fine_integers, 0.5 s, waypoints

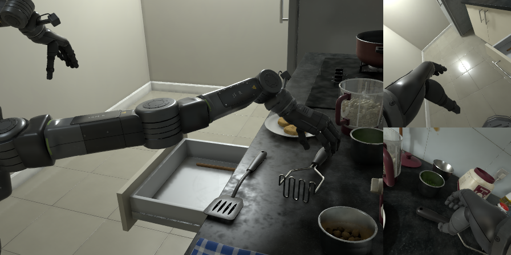R 485 -835 193, 18 -20 -96, -15 -97 17, 53, tips 15 13 124, 21 81 125, 4 80 125, -12 81 122, -28 83 109. L 431 -71 375, 0 0 -100, -100 0 0, 96, tips 15 12 123, 21 -106 124, 4 -106 125, -13 -107 122, -28 -104 102. Camera -507 -927 715, 82 38 -42, 39 -92 -7
48483,-83481,19316,29327,-2047,2875,5258,1453,1288,12432,2099,8053,12513,404,8039,12481,-1242,8136,12171,-2751,8316,10938,43138,-7111,37530,22214,-22208,-48,9600,1507,1199,12309,2109,-10567,12423,399,-10621,12529,-1253,-10688,12155,-2814,-10439,10221

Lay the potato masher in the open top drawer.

48429,-83510,17923,29324,-2168,2849,4303,1453,1888,12432,2099,7553,12513,404,7639,12481,-1242,7636,12171,-2751,7916,10938,43137,-7128,37528,22213,-22209,-27,9600,1507,1199,12309,2109,-10567,12423,399,-10621,12529,-1253,-10688,12155,-2814,-10439,10221
